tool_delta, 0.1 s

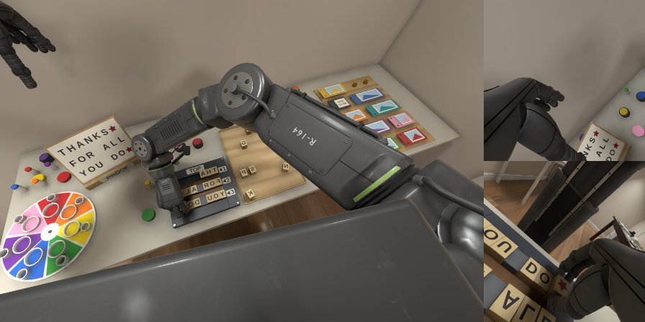R -175 550 148, 5 99 -16, 34 -16 -93, 22, tips 12 21 104, 20 56 106, 5 57 105, -9 36 47, -18 35 43. L -345 197 297, 0 100 0, 22 0 -98, 81, tips 13 10 103, 18 -89 104, 3 -90 105, -11 -90 102, -24 -88 86. Base. Head -13 61. Camera 590, 0 88 48, 100 0 0

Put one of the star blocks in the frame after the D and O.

R500499498499501500485t501511497i498493498m500493498r500500500l500500500 L500500500
